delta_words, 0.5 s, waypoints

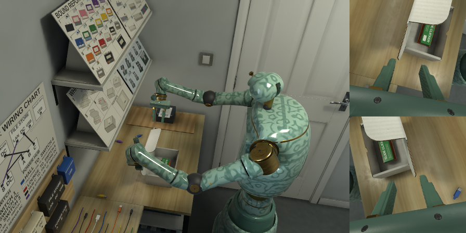R -42 1155 1469, -9 86 -50, -97 5 26, 44. L -102 1152 1104, 10 86 50, 99 -7 -7, 44. Base. Camera 1375, 3 61 79, 100 -5 0

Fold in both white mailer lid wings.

R left 17 down 43 near 21 ccw 5 close 15 L left 7 down 42 away 25 tipnear 1 cw 5 close 15 B500500500
